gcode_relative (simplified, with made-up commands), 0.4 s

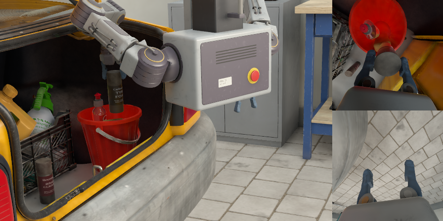R 223 -325 215, 0 0 -100, 0 -100 0, 72. L 451 101 376, 18 -17 -97, -70 -72 0, 52. Base. Camera -1239 1076 791, 78 -55 -28, -59 -81 -5

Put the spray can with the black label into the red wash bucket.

T2 G91 G1 X34.1 Y-31.8 Z-29.3 A-0.3 B0.4 C0.1 S42.0
